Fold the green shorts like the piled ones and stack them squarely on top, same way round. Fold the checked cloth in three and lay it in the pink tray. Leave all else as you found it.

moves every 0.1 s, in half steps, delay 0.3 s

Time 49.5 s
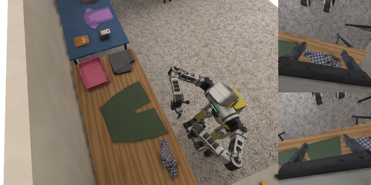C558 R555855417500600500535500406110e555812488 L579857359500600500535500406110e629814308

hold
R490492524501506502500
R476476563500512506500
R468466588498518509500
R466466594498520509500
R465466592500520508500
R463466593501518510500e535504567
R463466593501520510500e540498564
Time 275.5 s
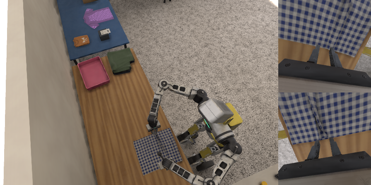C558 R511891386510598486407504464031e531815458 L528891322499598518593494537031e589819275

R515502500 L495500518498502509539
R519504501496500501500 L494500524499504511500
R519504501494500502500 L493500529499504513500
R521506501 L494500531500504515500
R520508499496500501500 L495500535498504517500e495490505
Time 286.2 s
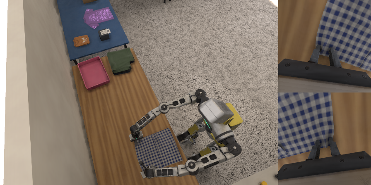C558 R474904369505598483405500470026e530835416 L492904311488597521589501546022e569836305

R507510502501500498494 L507510502500500500494
R509510504502500499494 L509510502
R507512504500500500495 L507510502501500498497
R505512503499500498497 L507510502
R505512503501500498497 L504510501499500498497
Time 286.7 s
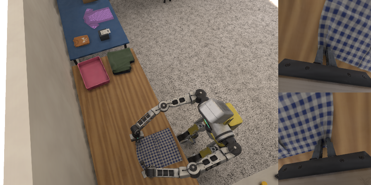C558 R475904369505599484405500470011e529834419 L494903311488597521588501547010e571835300

hold
R505512503499500498497 L502512499
hold
R502512501
R502512501502500499504 L502510499499500498504
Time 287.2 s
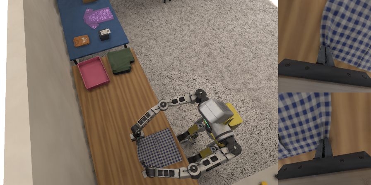C558 R476904369505599483405499470002e529833421 L494904312488597521589501547002e571834299

hold
hold
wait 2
R507500504499498498490 L509498502498502501490
R516486506498498499500 L516486506496504501500
R519472507494500502500 L521472507496506501500
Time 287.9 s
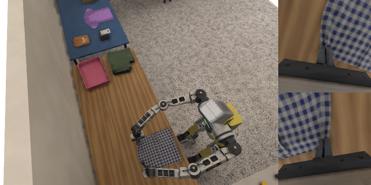C558 R476904369504598483405499470003e528833422 L494904312488597521589501547002e571834299

R521464509495500504500 L523466508494506502500
R524464510495500505500 L525464508495504504500
R525464510496500507500 L525464508496504507500
R528462511496498507500 L527460509496504509500
R530460512496498509500 L532460512496504509500
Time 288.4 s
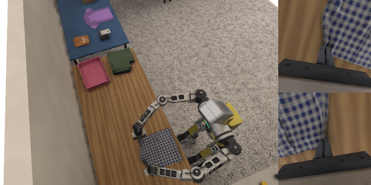C558 R480899371504598480405498469002e527828432 L499899313488598518590503543002e575829292

R533460514497498511500 L537462513496504509500
R535462515497498511500 L539464514495506512500
R540464516495498512500 L542464516495506512500
R544466517493500512500 L544466517495506514500
R546468516494500514500e519468553 L548468518496506516500e542466470
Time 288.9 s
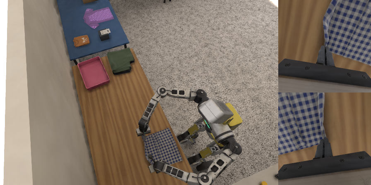C558 R488888374495597477406488469002e528819446 L507888316480597515591513540002e583819281

R548472518494500514500 L550472517496506516500
R548480518494498514500 L550480517496506516500
R546492518492498515500 L548492518496506516500
R546508518492498515500 L546508518498504515500
R545522519491498513500 L546524518500502515500
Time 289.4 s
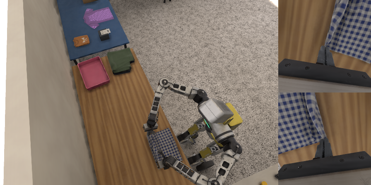C558 R500879378483594471408474469002e532811460 L519879320468594512590527534002e593810273

R544532515491498513500 L544534517500502516500
R542538516491498513500 L542536516500502516500
R540538516492498510500 L541536514499502513500
R537534515494498510500 L537534515497502511500
R535532513496500509500e506522515 L534534511497500511500e503524497
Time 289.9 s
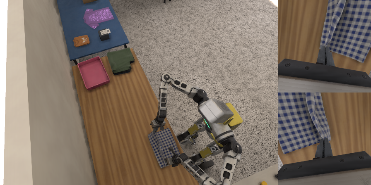C558 R512882383472589464413460470002e537813472 L532882325454588511586541530002e602812267

R530530512496500509500e505522511 L532532510496500509500e503528497
R528530511496500509500e505524511 L528528511496500509500e503532495
R526528512496500509500 L526528512498500509500e501532498
R525526510498500507500 L525526510498500507500
R521524509498500507500 L521524507497500505500
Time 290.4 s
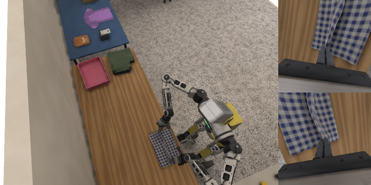C558 R522891387464584459418451472002e540820477 L542891328445583510582550529002e604819264

R512514505 L512514505499500504500
hold
L500500500
hold
R500502500
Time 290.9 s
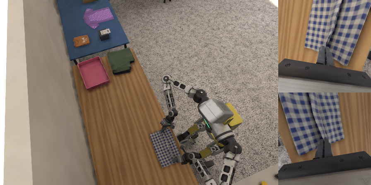C558 R527897389459580457421445473002e541826479 L547897331440580509578555528002e605826264

R504502501 L502502501
R509504502501500502500 L507504502498500501500
R511506503499500504500 L509506504499500502500
R512506505 L509506504499500502500
R514506505499502502500 L511506503499500502500
R514506505499500504500 L510504506497500503500
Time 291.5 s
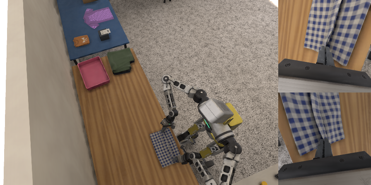C558 R528898389458580457421445473002e541826479 L548898331440580508578556528002e605827264

R511506503499500504500e506520509 L509504504
R509506504e508522508 L507504504499500502500
hold
R502500501
L500500500
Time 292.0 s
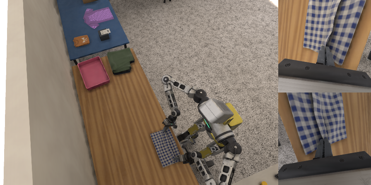C558 R532899391456578456423442474002e542830481 L550899332438579507577558527002e604829264

hold
hold
R500500500500500500540 L500500500500500500540
R500500500500500500540 L500500500500500500540
R500500500500500500520 L500500500500500500523
R502508501
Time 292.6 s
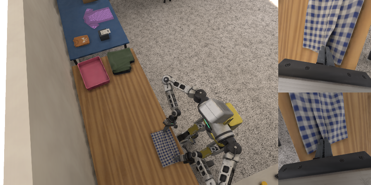C558 R533900391456578456423442474002e543832481 L551900333438578507576559527002e604830264

hold
hold
hold
R507502504502500493500 L509500502502500493500
R514496506503500489500 L514494505503500489500
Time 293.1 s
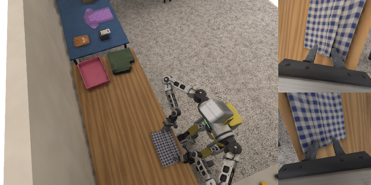C558 R532898391455578456424441474043e543831481 L551899333437578507576559527043e604830264

R514488506505500486500 L514486505505500488500
R511480503505500486500 L512480505506500486500
R509480502506500486500 L509480504506500484500
R505480503508502483500e497486497 L505480503505500482500e497462503
R502480501507502481500 L502480501505500482500
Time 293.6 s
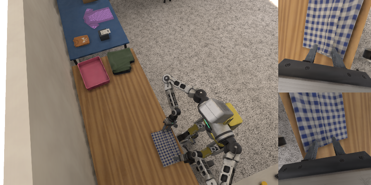C558 R535897392461582458419448473044e543829482 L553897333443582509580553528044e605827264

R502478499507500481500e494466491 L502480499503500481500e501482502
R500480500508500483500e490462486 L500480500503498481500e495470505
R498482499508500483500 L498482499505498482500e494464508
R496486499508502483500 L496484499504500484500
R495486497506500486500 L496486499504500484500
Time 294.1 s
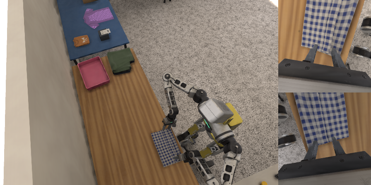C558 R536891392474590464412463470044e543823481 L555891334458590512588537530044e605820264

R493488496505500488500 L493488498504500484500
R491490496505500488500 L491490498503500489500
hold
L499500498499500498500
L500500500
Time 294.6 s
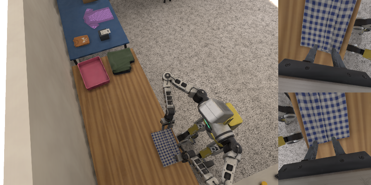C558 R534887392487594470408477469044e541818478 L553887333471594516592522532044e604813266

hold
R500500500501502498540
R502502501504502493540
R502504501508500485540
R505508503511500480516
